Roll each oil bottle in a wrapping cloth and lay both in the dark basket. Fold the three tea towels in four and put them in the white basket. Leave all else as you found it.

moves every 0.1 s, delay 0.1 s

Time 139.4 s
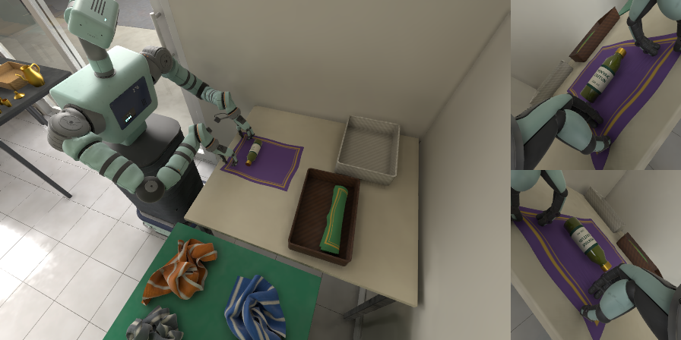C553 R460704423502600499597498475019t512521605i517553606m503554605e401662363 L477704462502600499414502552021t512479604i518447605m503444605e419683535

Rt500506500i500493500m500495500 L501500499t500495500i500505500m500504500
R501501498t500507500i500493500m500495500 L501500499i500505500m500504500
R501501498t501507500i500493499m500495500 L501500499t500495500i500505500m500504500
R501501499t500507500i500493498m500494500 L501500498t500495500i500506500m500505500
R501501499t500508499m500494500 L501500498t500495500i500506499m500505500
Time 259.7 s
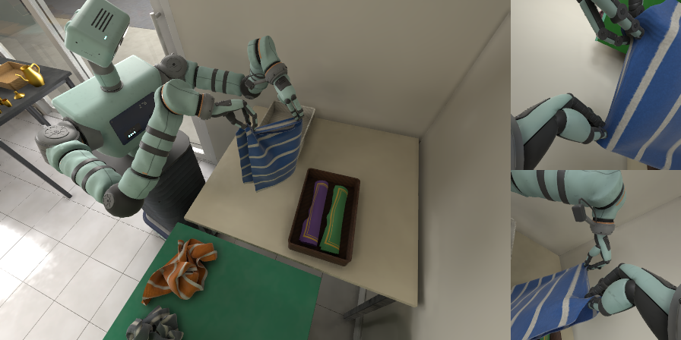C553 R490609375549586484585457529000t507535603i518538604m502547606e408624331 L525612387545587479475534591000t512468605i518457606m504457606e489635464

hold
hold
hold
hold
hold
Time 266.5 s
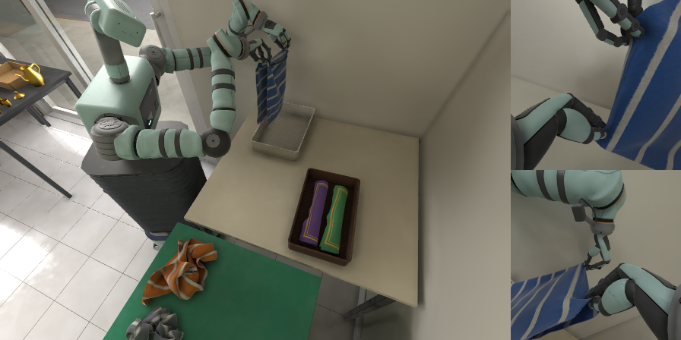C553 R504609460549586515552457574000t507535603i518537604m502547606e463624377 L525612490548587509427534559000t512468605i518457606m504457606e451635532

hold
hold
hold
hold
hold
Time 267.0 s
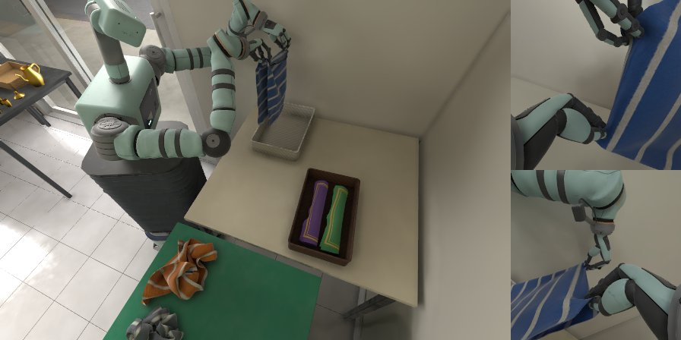C553 R504609460549586515552457574000t507535603i518537604m502547606e463624377 L525612490548587509427534559000t512468605i518457606m504457606e451635532

hold
hold
hold
hold
hold
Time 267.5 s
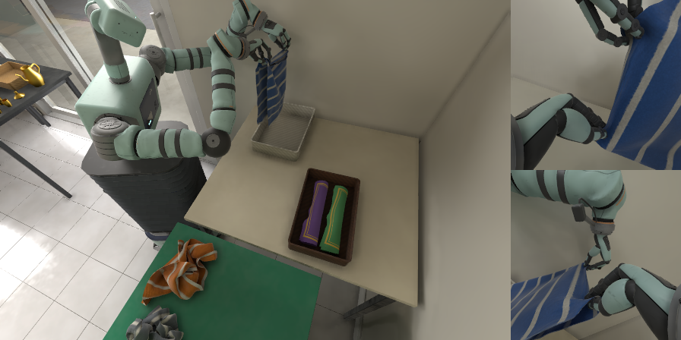C553 R504609460549586515552457574000t507535603i518537604m502547606e463624377 L525612490548587509427534559000t512468605i518457606m504457606e451635532

hold
hold
R506507494498500500500 L505506495498500499500
R513515489496499499500 L512514491497499499500
R517517486496499498500 L515517490497499499500
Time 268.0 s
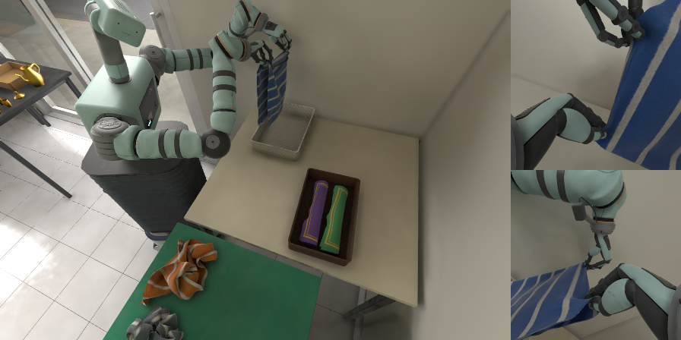C553 R506611459549586514552458575000t507535603i518537603m502547606e463624376 L526614489549587507427536558000t512468605i518457606m504457606e451636531

R517516486496499498500 L515516490496499498500
R516515487496499499500 L515514490496498498500
R516513488496500499500 L515512491496498498500
R516512489495500499500 L515511492496499498500
R517510490495499498500 L516511492497499498500
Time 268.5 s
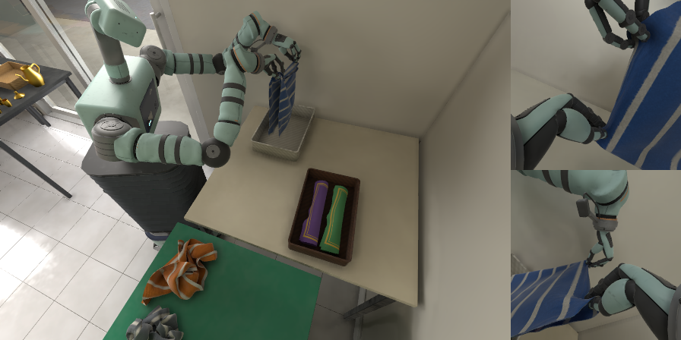C553 R517619452552585508549462579000t507535603i518537604m502547606e462629371 L535622483551586502427542553000t512468605i518457606m504457606e451643525

R518509490497499497500 L516510492498499497500
R518509490499500497500 L516508493499499497500
R517508490500500497500 L517507492500500496500
R517507490500500496500 L517507492500500496500
R518506490500500496500 L517507493500499496500
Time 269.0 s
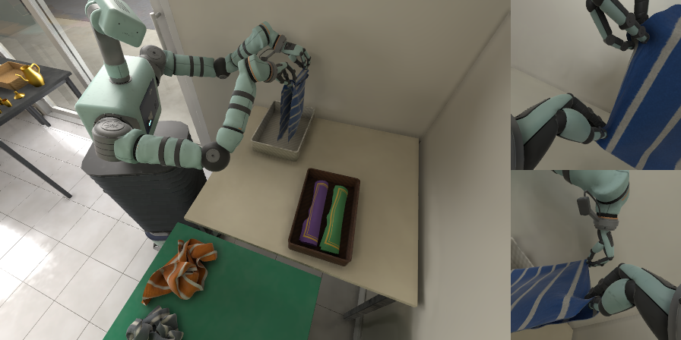C553 R527625447556582507545463581000t506535603i518537604m502547606e461632370 L545628479556583500428548551000t512468605i518457606m504457606e453645520

R518506490499500496500 L517506493500499495500
R517506490499500496500 L517505492500499495500
R517506490500500496500 L518505492500499496500
R518504490500500496500 L518504493500500496500
R518503491499500496500 L518503492500500496500
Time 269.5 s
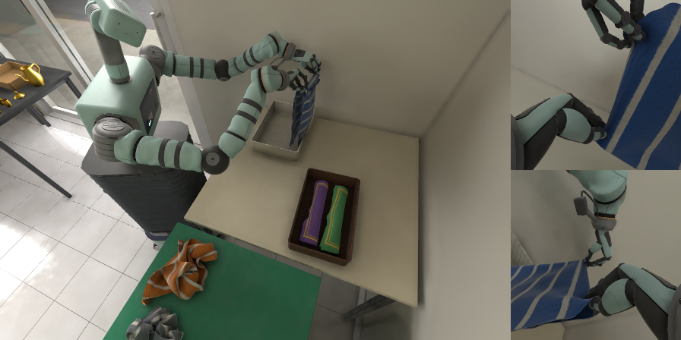C553 R538628442562578507541460582000t506535603i518537604m502547606e461634368 L556631474561579501431553550000t512468605i518457606m504457606e455644514

R517502491499500497500 L518502493500499496500
R516501491500500497500 L516501493500499496500
R509500494 L509500496
R501499497500500499500
R498499499 L499498501500500499500
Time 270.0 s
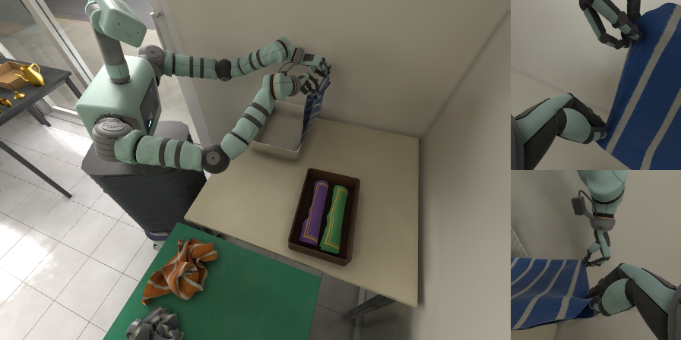C553 R547629439566575507539458582000t506535603i518537604m502547606e461633369 L564632471566576501434557549000t512468605i518457606m504457606e457640508

hold
hold
hold
hold
hold
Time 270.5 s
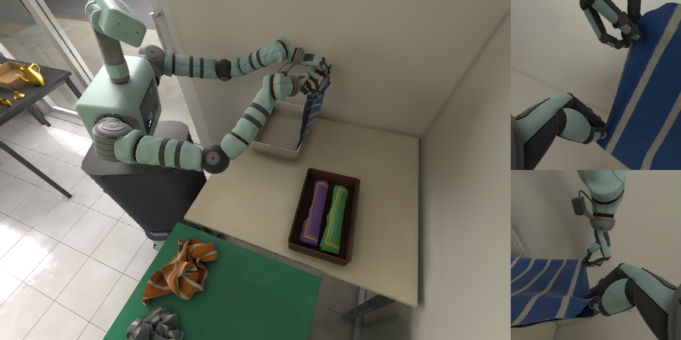C553 R547629439567574507538458582000t506535603i518537604m502547606e461633369 L564632471566575501434557549000t512468605i518457606m504457606e457640507

hold
hold
hold
hold
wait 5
R496507500499500502500 L497507502500499502500
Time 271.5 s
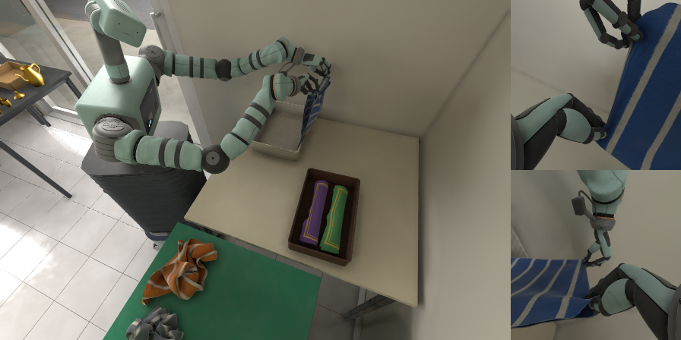C553 R547629439567574507538458582000t506535603i518537604m502547606e461633369 L564632471566575501434557549000t512468605i518457606m504457606e457640507

R495514501498499504500 L495515504499498503500
R494515502498498504500 L493516505498498503500
R493512502498499504500 L491513506498498504500
R489509503498499505500 L488509507499498504500
R486506503498499505500 L486505507499498504500
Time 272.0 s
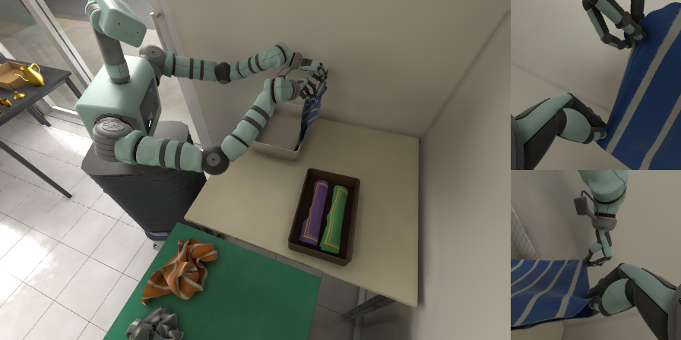C553 R545635440563577507538462584000t506535603i518537603m502547606e460635369 L562639472562578501430555546000t512468605i518457606m504457606e456645509

R484504504499499504500 L483503508499499504500
R481503506499499504500 L480503509499499504500
R479502507498499505500 L478502510499498504500
R477502508498499505500 L477502511499498505500
R477502508499499505500 L476503511499499505500
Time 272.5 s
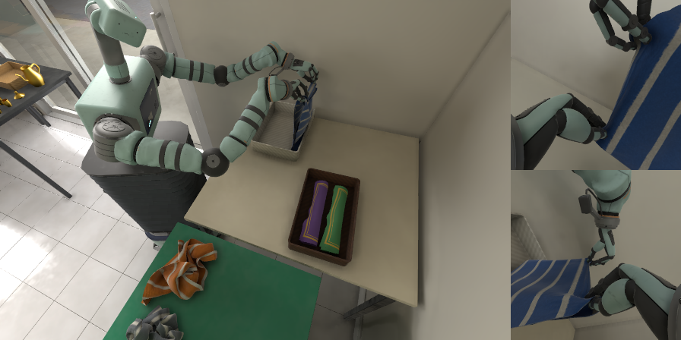C553 R537638443557582506539467586000t506535603i518536603m502547606e460636368 L552641476557582501425551543000t512468605i518457606m504457606e452651514

R477504508499499505500 L476504511499499504500
R476506508499499505500 L476505511500499505500
R476507508499499506500 L475506511500499506500
R475508508499499507500 L474508511499499506500
R474510509499499507500 L474510512499499506500
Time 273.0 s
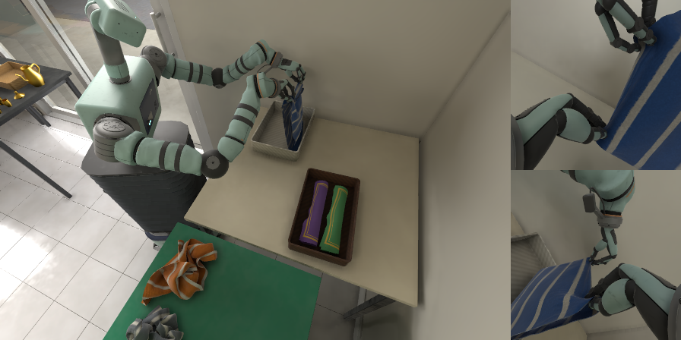C553 R525641448549587506539471587000t506535603i518536603m502547606e459638368 L540644482549587501420545540000t512468605i518457606m504457606e446658520

R473511509499499507500 L474511512500499507500
R474512509498499506500 L474512512500499507500e488511508
R476514508498499506500 L475513511500499506500
R477514507499499507500 L477514510500499506500
R478515507499499507500 L479514509500499507500
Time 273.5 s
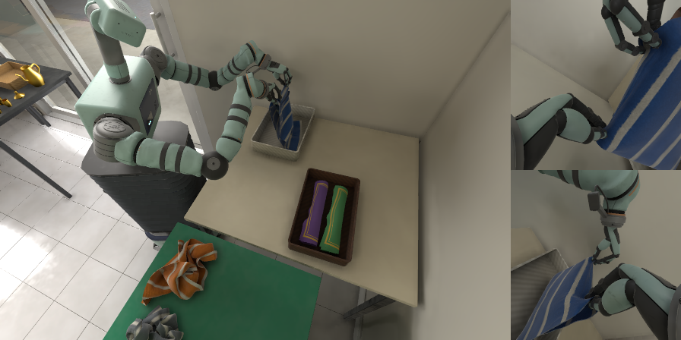C553 R512648453540592506540477589000t506535603i518536603m502547606e459641369 L526651487540592500415537538000t512468605i518457606m504457606e439664526

R480516507499500506500 L481515508500499507500
R481518506499500506500 L482517508500499506500
R482519505499500507500 L483519508500500506500
R483520505499500507500 L483520507500500506500
R484522505500500506500 L484521507500499506500
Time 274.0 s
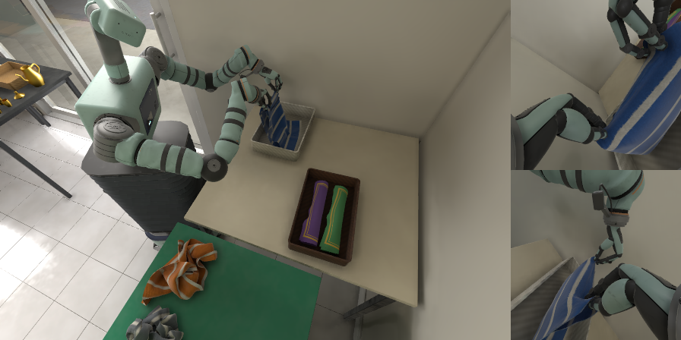C553 R503658458529596505542482589000t506535603i518536603m502547606e457646370 L516661492529596500411527537000t512468605i518457606m504457606e432669530

R485523504500499506500 L486522507500499507500
R487522503499499506500 L487521506500500506500
R491514501499500504500 L492513503500500504500
L496504501
hold
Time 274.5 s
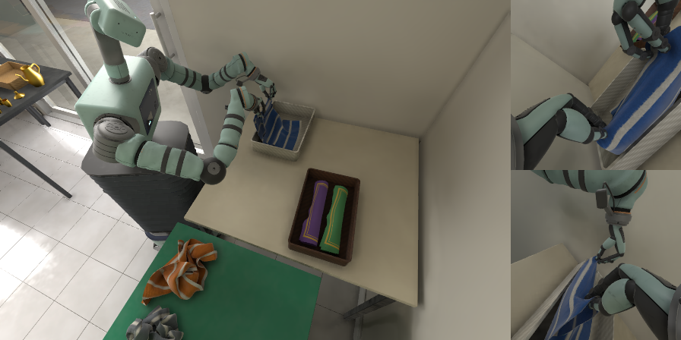C553 R496669461520598505542487590000t506535603i518536603m502547606e455651371 L509672495520598500408519535000t512468605i518458606m504457606e425673533

hold
hold
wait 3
R493497501499499501500 L491492504500499500500
R488496503499497502500 L483486507500497501500
R488496503499496502500 L483485507500496502500e497498505
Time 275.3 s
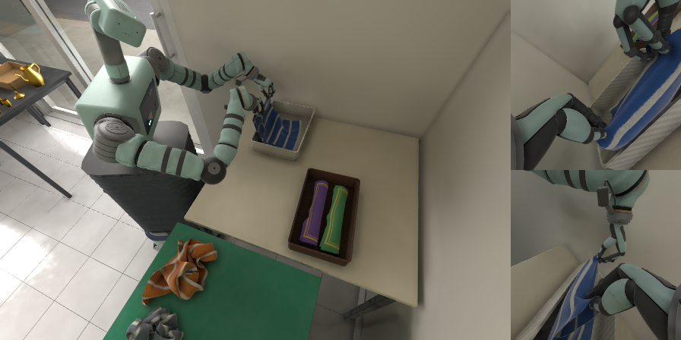C553 R495669461519598505541487590000t506535603i517536603m502547606e455651371 L507671496519598500408518534000t512468605i518458606m504457606e425673534

R490496502499497502500 L486488505499497502500
R493497501499497502500 L490492504499497502500
R496499500499497502500 L494495503500496502500
R499501498499497502500t512536478 L499500501
R502502497499499502500 L502504499500499501500
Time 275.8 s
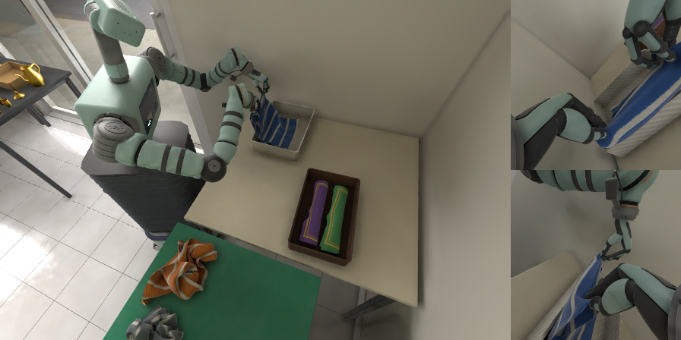C553 R492668463516599505535489593000t506535603i517536603m502547606e456650372 L502667498516599500405516527000t512468605i518458606m504457606e424672536

R505503496499500502500 L506508498500499502500
R507505495499499502500 L509512497
R509506494 L511513495500500502500
R511506493500500502500 L512513495500499502500
R514507492500500503500 L515511494
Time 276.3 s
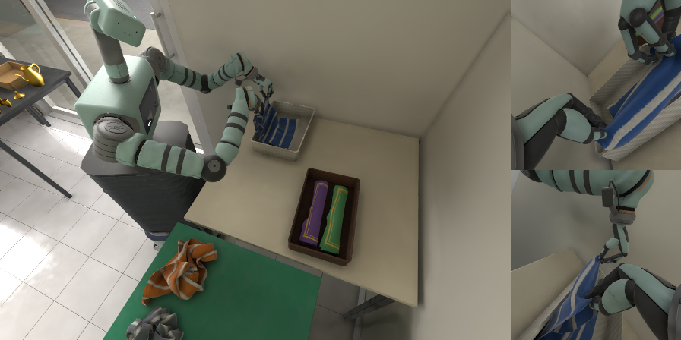C553 R496670461513599505534491594000t506535603i518536603m502547606e456650373 L507673496513599499404513526000t512468605i518458606m504457606e425673533

R517507491 L518509492501500502500
R521507489499500502500 L522507491
R524508488499500503500 L525507490500500502500
R524510488 L525508490500500502500
R522511488499501502500 L524509491500500502500
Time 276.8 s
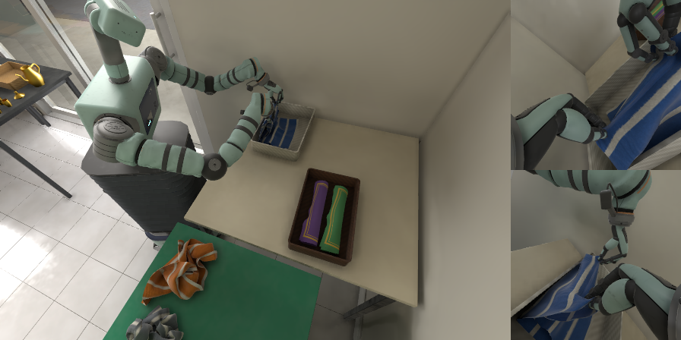C553 R508675456508600505533492594000t506535603i518536603m502547606e456649374 L518679491509600500404509525000t512468605i518458606m504457606e432671527

R521513489499501503500 L522511491500500502500
R520515489 L520512492500500502500
R518518490500500502500 L519514492500501502500
R517521490500500502500 L518515493
R515521491499500502500 L515515494500500501500
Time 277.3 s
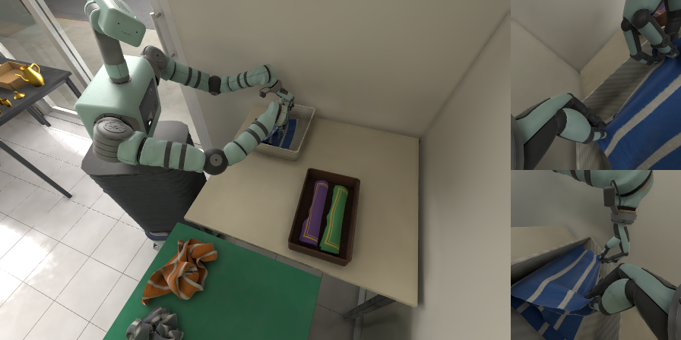C553 R520684451504600506534493594000t506535603i518536603m502547606e457648379 L530687486504600499403504526000t512468605i518458606m504457606e440666519

R513519492499500502500 L513515495501500502500
R510516494 L511513496
R508515494 L509511497500500500500
R506513494 L508510497
R505512495 L506510497
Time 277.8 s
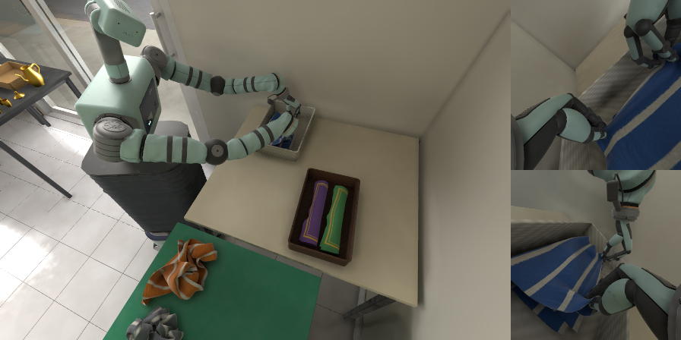C553 R528694448502600506534494594000t506535603i518536603m502547606e457646388 L537695483502600499403502526000t512468605i518458606m504457606e445663513

R504511496 L505509498
R501509496 L503508500
R497505497 L501504500
hold
R495499497499500501500
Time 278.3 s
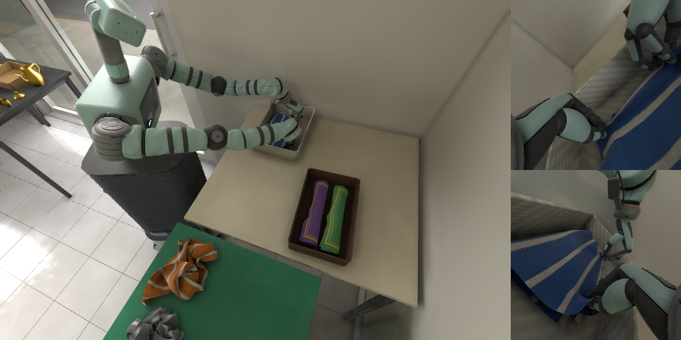C553 R531699447502600505534494594000t506535603i517536603m502547606e457639398 L540699482503600499403503526000t512468605i518458606m504457606e446662510

R495498497
hold
hold
R497501497498500498500e500514488 L498501501
R496504497497500495500e499526476 L499504501
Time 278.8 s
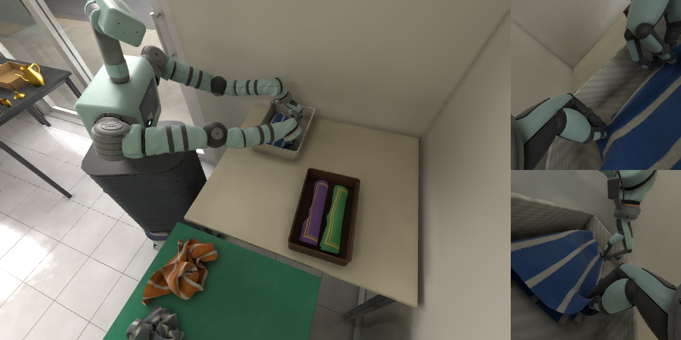C553 R531699447502600505534495594000t506535603i517536603m502547606e457638400 L540699482503600499403503526000t512468605i518458606m504457606e446662510

R494506497497500494500e497524477 L499506500
R494505497497500495500 L499504500
R495503497498500497500 L498502501
R495501498
hold
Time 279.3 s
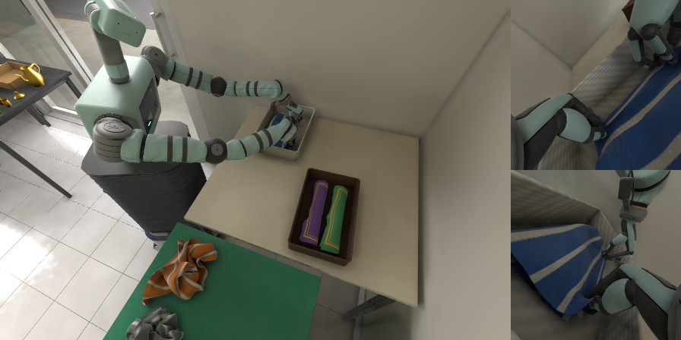C553 R530702447511599501534496594000t506536603i518536603m502547606e456647390 L540702482503600499403503526000t512468605i518458606m504457606e446663510

hold
R496500495i496479486 L501500501t503476490
R495500493t510524488i498489494m502492495 L503500500t502485494i499508497m499502498
R495501493t507498499i500511501m501507498 L504500500t501503498i500490501m499489499
R495501493t507480501i501525503m501513499 L503500501t501515499i500482500m500486499
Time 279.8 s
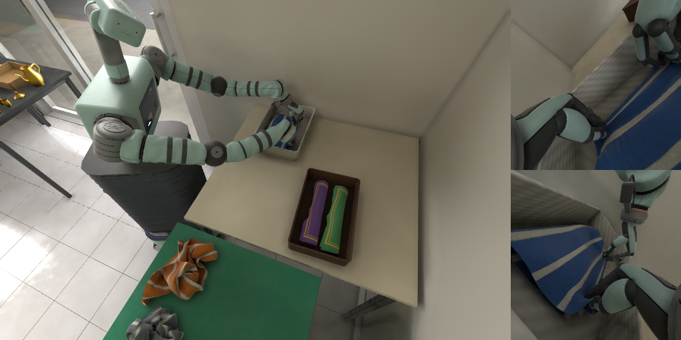C553 R530702446511599501534495594000t506536603i518538604m502549606e456649388 L541702482503600499403503526000t512467605i518457606m504456606e447662509

R495500494t507475502i500526501m501516500 L502500501t500518500i500480500m500482500
R496499495t504477501i499524499m502515500 L502499499t499519500i500485499
R496499497t501490500i498518497m502511499 L501498499t499514499i500494499m500492500
R496498498i498512497m501507499 L500498499t499510499m500497500
R496498498t499501500i500504499 L500498499
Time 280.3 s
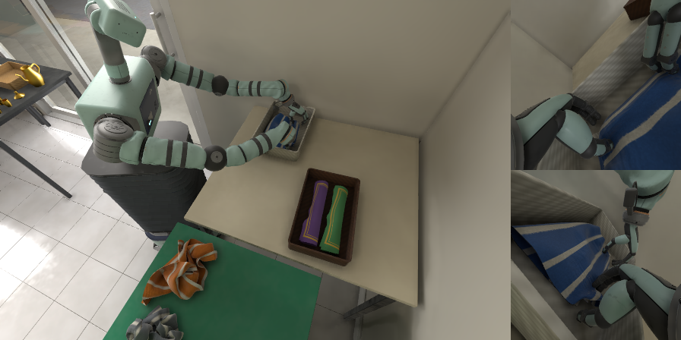C553 R529702443511599500534496594045t513512604i517570604m504569605e455650385 L543702482502600499403502526038t513487604i518437605m503437605e449660508

R497498497i501495501m499497500
Ri501493502m499495501 Lt500500501m500501500
R497498498i501494502 L499498500t500497501
Lt500494501
R498497499m500498500 L498497499t500494500
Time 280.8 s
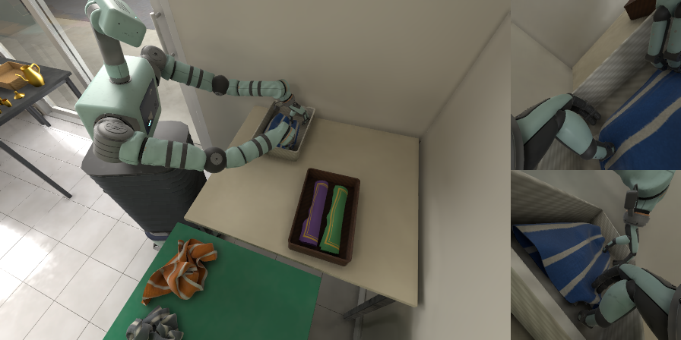C553 R529702442511599500534496594041t513513604i518567605m503567605e455651383 L544702482502600500403502526040t513489604i518437605m503437605e449659507

R497491500500500499500i500498500m500499500 L497491499500500499500t500494500
R497484501500500498500 L497484500500500498500t500497500
R496477501499500498500 L495477500500500498500
R495472501499501498500 L494472499500500498500
R491470500501504497500 L492470498500501497500
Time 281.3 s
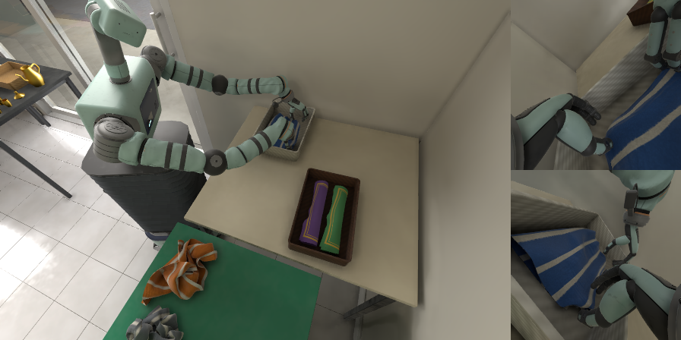C553 R528695443513599499534496594039t513513604i518565605m503566605e456651380 L543695482505600499403505526034t513484604i518437605m503438605e448660509

R488470496502508497500 L491471497501502496500
R483470492502510498500 L489470495501503495500
R479469489502511498500 L487469493500503495500
R475468486502510498500 L485467491500503496500
R474468484503509499500 L484468491501503496500
